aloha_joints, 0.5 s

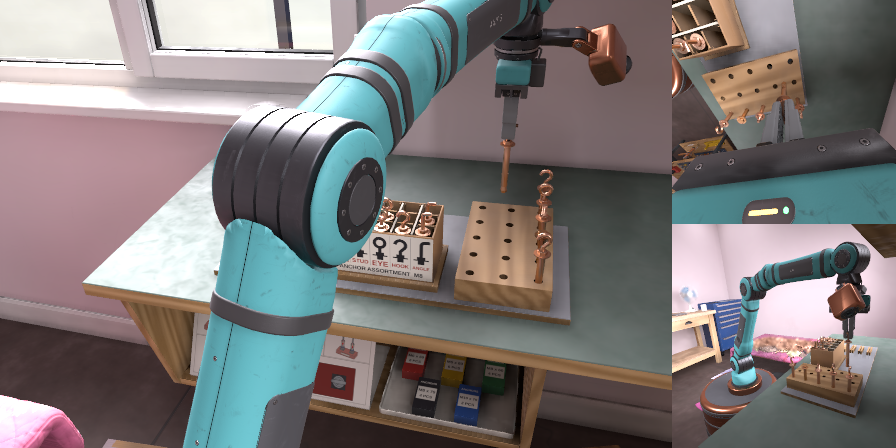R joints 21 25 64 0 91 74, 847 -296 214, 0 0 -100, 100 -9 0, 5. Base. Camera -90 -241 613, 82 21 -53, 21 -98 -6
[0.360, 0.429, 1.112, 0.002, 1.594, 1.297, 0.05, 0.000, 0.000, 0.000]

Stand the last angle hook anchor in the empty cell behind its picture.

[0.273, 0.248, 1.328, 0.002, 1.563, 1.383, 0.00, 0.000, 0.000, 0.000]
